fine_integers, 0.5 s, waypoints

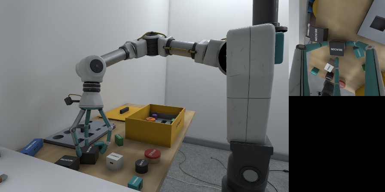R 486 108 38, -9 19 -98, -11 -98 -18, 72, tips 0 -43 199, 37 21 199, -37 21 200. Base. Camera 79 539 343, 42 -89 -19, -90 -43 2
48629,10834,3824,-29440,1432,1489,7207,0,-4262,19931,3686,2092,19941,-3656,2128,19964,0,0,0

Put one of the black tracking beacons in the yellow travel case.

48582,10793,3547,-29436,1442,1466,5717,0,-3406,19934,3011,1769,19945,-2912,1729,19968,15,69,0
